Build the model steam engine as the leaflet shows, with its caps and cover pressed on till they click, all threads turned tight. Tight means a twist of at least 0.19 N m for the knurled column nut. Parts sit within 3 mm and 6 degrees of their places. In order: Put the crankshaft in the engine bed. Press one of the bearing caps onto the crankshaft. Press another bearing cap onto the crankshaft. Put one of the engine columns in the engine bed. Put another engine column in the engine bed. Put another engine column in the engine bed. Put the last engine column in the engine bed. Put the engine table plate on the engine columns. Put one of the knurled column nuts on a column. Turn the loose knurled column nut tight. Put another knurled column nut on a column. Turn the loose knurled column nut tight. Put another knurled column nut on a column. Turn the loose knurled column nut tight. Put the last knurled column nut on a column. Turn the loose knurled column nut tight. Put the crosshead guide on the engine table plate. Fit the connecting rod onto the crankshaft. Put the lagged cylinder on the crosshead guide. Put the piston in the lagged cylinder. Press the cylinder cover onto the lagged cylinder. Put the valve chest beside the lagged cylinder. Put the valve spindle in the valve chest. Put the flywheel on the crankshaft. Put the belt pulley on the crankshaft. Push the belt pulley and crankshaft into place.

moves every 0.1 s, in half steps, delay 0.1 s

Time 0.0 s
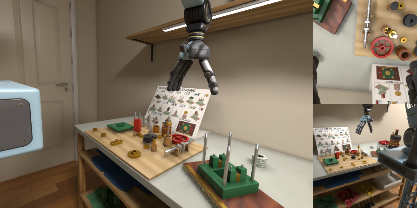C508 R536504404500600500426500568152t500408676i530590678m500590678r470590678e479369327

hold
Ri500503499r500503499
Ri500513494r500513494
Ri500520490r500520490
Ri500527483r500527483
Ri500521485r500521485
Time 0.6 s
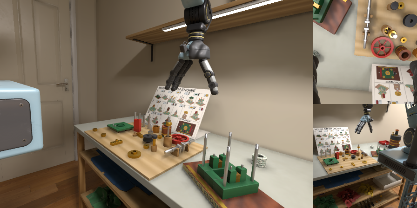C508 R536504404500600500426500568152t500408676i530606671m500590678r470606671e479369327

Ri500514489r500514489
Ri500507494r500507494
hold
hold
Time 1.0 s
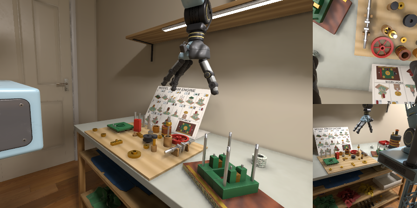C508 R536504404500600500426500568152t500407676i530624658m500590678r470624658e479369327

R497500499500508500500t500504500m500497500
R497502497499522498500t500507500m500493500
R495502498497540499500t500510500m500490500
R490504497497556499500t500510499m500490499
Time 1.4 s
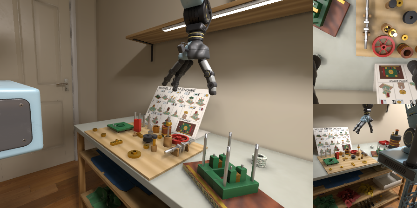C508 R536504404501600500435501576148t500413676i530625657m500584679r470625657e478368328

R490506495497566499500t500509499m500490499
R489506493497572499500t500508500m500490500
R492506494496574499500t500507500m500490500
R494508496496574499500t500506500m500489500
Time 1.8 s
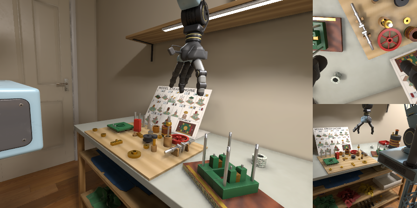C508 R534505403500600497479503598124t500424676i530625657m500571678r470625657e474368332

R494510496496574499500t500507500m500489500
R494510494496576501500t500507500m500489500
R494512494498576501500t500508499m500489500
R494514494498574501500t500509499m500489500
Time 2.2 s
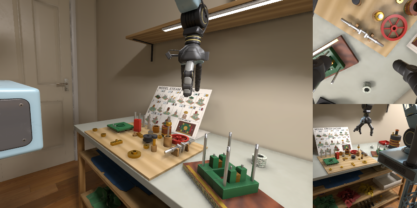C508 R532507402498600495535506593103t500431676i530625657m500558678r470625657e471368336

R493518492498574501500t500509500m500489500
R494518494499576503500t500509500m500488500
R494522494499576503500t500509500m500488500
R495524491499574503500t500509500m500488500
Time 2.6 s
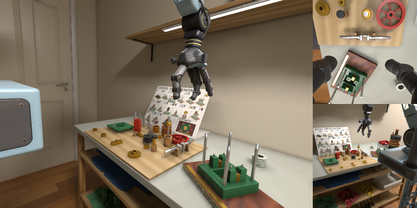C508 R531511400494600496580507560080t500441676i530625657m500544678r470625657e470369340

R493530492499574503500t500509500m500489500
R494534494499574503500t500510500m500489500
R494540496499574503500t500511500m500495500
R496548495501576502500t500512500m500495500
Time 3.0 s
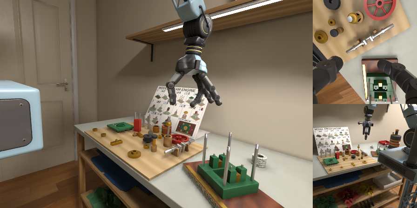C508 R529518399491600499599509508056t500452676i530625657m500530678r470625657e470370344

R495558493501576502500t500512500
R495566493501574502500t500512500
R494572496501568502500t500501500
R497572499503562501500t500510498i500497503m500483495r500497503
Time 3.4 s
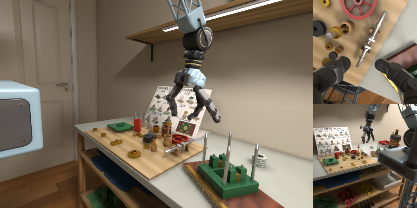C508 R528531398490599505588511454039t500465676i530625657m500527678r470625657e472374350

R499562498503548501500t500502500i500501500m500499500r500501500
R499548498502530499500t500505500m500504501
R499540498500516500500i500501499r500501499
R497542499500506500500m500504501
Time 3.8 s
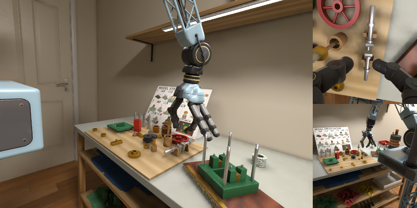C508 R528543398491599509570512429033t500469676i530625657m500525678r470625657e476380356

R500534500
Rt500501500i500502498r500502498
hold
hold
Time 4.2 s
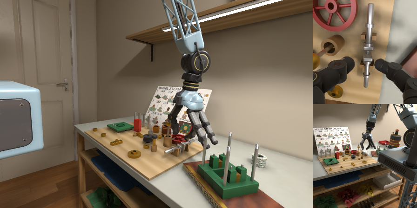C508 R528549397491599509569512428033t500470676i530623659m500527678r470623659e479383358

R500504500
R502516499
R502528499
R503540501
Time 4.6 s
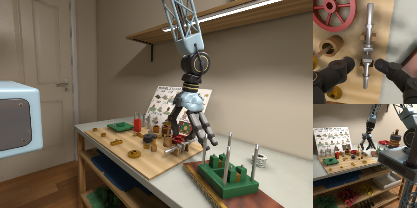C508 R528551397492599509569512428033t500471676i530623659m500527678r470623659e480384359

R503544501
R502540499
R499530498
R500514500
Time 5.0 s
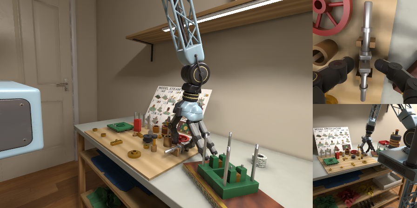C508 R529560397491599508569512428033t500471676i530623659m500527678r470623659e485389362

hold
R500500500
hold
hold
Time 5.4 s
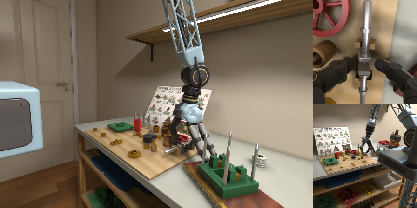C508 R529561397492599509569512428033t500471676i530623659m500527678r470623659e486391362

Rt500503500i500502498m500497500r500502498
R500502500t500504500m500495500
Rt500504500m500495500
Rt500504500m500495500
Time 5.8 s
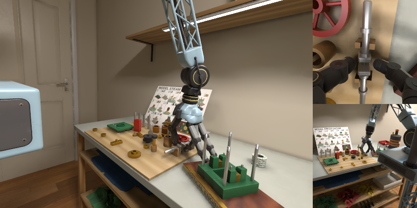C508 R529561397492599509569512428027t500473676i530622659m500524678r470622659e486391362

Rt500504500m500495500
Rt500504500m500495500
Rt500504500m500495500
Rt500504500m500495500
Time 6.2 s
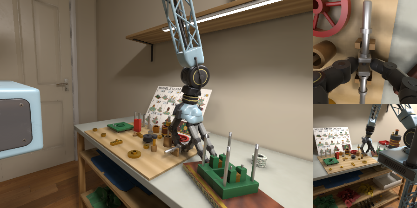C508 R529561397492599509569512428017t500478676i530622659m500518678r470622659e486391362

Rt500504500m500495500
Rt500501500m500497499
Rt500504498i500499500m500492496r500499500
Rt500505498i500494505m500491496r500494505
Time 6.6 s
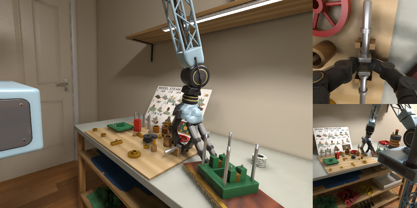C508 R529561397492599509569512428013t500479676i530622659m500515679r470622659e486391362

R500496500t500507498i500492506m500491497r500492506
R500490500t500506498i500493505m500491497r500493505
R500480500t500506498i500496503m500490496r500496503
R500470500t500507497i500499500m500488495r500499500
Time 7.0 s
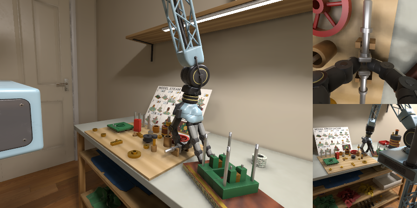C508 R529560397491599509569512428010t500481675i530608670m500514678r470608670e486391362

R500466500t500508497i500501499m500486494r500501499
R499468498t500510496m500485493
R499480498t500511496i500503498m500483492r500503498
Rt500512495m500482491
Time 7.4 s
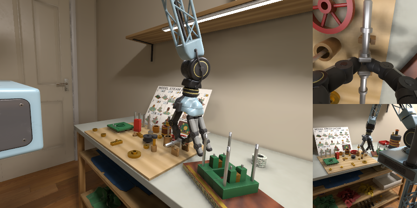C508 R528554397492599509569512428007t500481675i530604673m500512677r470604673e482387360

Rm500484493
Rt500510496m500486494
R502494499500498500500t500510496i500503498r500503498
R509476495500488500500
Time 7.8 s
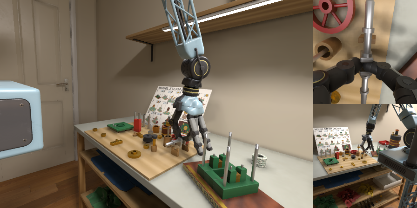C508 R528554397491599509569512428000t500484674i530605672m500507675r470605672e482386360

R516454490500472500500
R526426482500454500500
R535406473500440500500
R543398455500432500500
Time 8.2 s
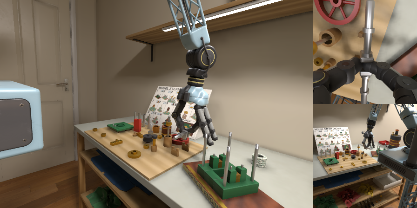C508 R533542395490599506585512448000t500484674i530605672m500506675r470605672e480382355

R548402438500432500500
R547422417500438500500
R545446401499446498500
R543476387497456499500
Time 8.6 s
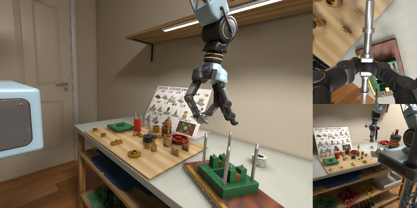C508 R542524380489599501599511493000t500484674i530605672m500506675r470605672e479373341

R539502384498466501500
R534534392498470501500
R528562405499472498500
R518584436499478498500
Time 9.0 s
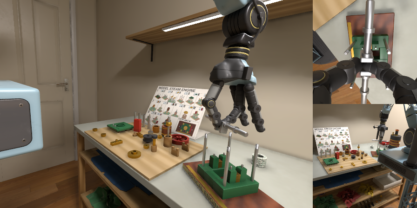C508 R550527356489599498598511519000t500484674i530605672m500506675r470605672e484372330

R509592465498486501500
R504578488
R499556498
R497526499
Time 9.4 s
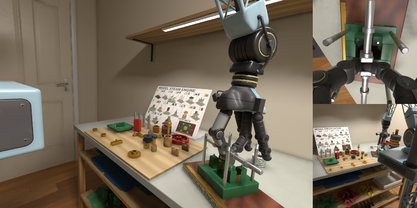C508 R552545349489599496595512528000t500484674i530605672m500506675r470605672e496380330

hold
R500498500
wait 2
R499502503
R499508503
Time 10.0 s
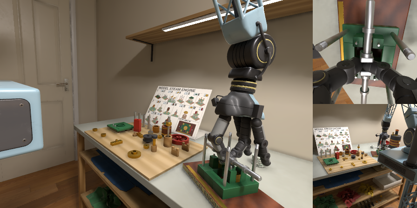C508 R552547349489599496595511528000t500484674i530605672m500506675r470605672e498382331

R499510503
R500506500
R499504498
R500504500
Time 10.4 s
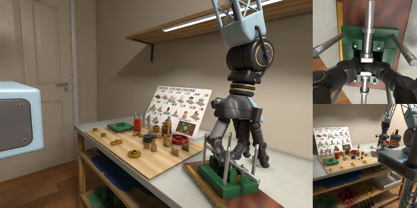C508 R552549350489599496595511528000t500484674i530605672m500506675r470605672e499383332

R500502500
hold
hold
hold
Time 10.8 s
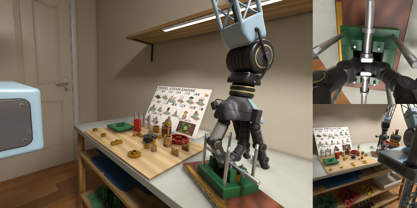C508 R552550350489599496595511528000t500484674i530605672m500506675r470605672e499384332

R500506500
R500514500
R500512500
hold
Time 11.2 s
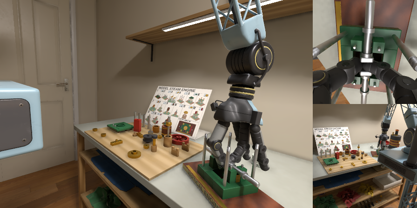C508 R552552349489599496595511528000t500484674i530605672m500506675r470605672e500385333

hold
R500502500i500504497r500504497
Rt500505498i500505496m500495497r500505496
Rt500495500i500514490m500509501r500514490
Rt500488501i500513490m500518503r500513490
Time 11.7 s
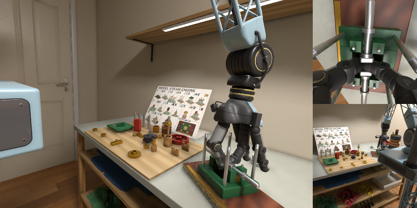C508 R552552349489599496595511528000t500485674i530605672m500506675r470605672e501385333

Rt500487502i500518485m500520504r500518485
Ri500511491m500522505r500511491
Rt500496501m500524505
Rm500522504
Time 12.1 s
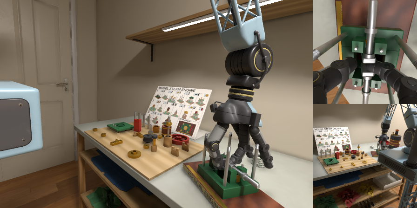C508 R551552349489599496595511528018t500473676i530622659m500515675r470622659e501385333

Rm500512502
Rm500497500
Rm500492499
Rm500492499
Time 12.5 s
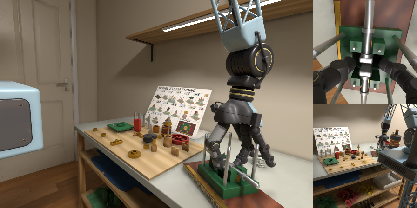C508 R552552349489599496595511528038t500472676i530625657m500534679r470625657e501385333

hold
R500496500
R500482500
R500466500
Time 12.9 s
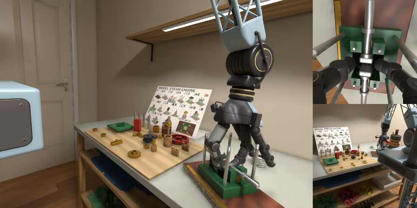C508 R552552350489599496595511528031t500472676i530625657m500526678r470625657e501385333

R498458501
R498462501
R500478500
hold
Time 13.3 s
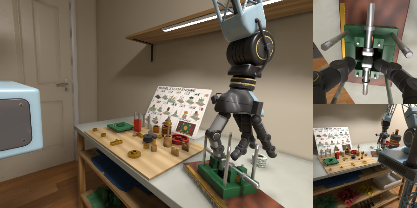C508 R552545350490599496596511527031t500472676i530625657m500526678r470625657e496381331

hold
R500500500
hold
Rt500491503m500509503
Rt500470507m500530506
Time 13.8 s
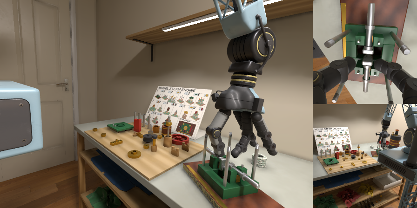C508 R552544350489599496595511527031t500472676i530625657m500526678r470625657e495380331

Rt500449504m500551503
Rt500446497m500552497
Rm500536494
Rt500479494m500517495
